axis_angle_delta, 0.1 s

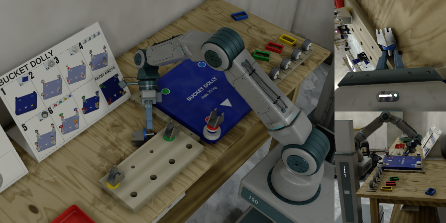R 229 -474 40, 48 51 -72, -49 -52 -70, 19. Base. Camera 955 283 1200, -51 -47 -72, -69 73 1

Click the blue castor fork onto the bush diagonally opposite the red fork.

position: 0.4 0.3 -0.4
base: 0.0 0.0 0.0
